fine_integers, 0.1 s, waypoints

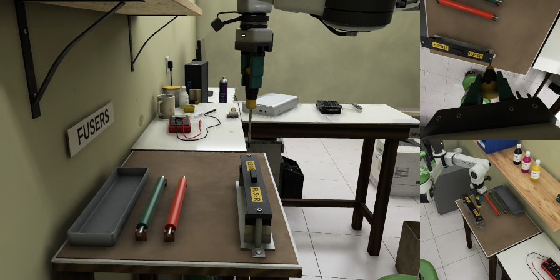R 658 20 273, 0 0 -100, 45 -89 0, 31. Base. Camera 698 876 398, 7 -95 -31, -100 -7 0
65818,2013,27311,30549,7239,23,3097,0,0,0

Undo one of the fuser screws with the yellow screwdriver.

65761,2811,26111,30706,6562,26,2160,-39,-13,4
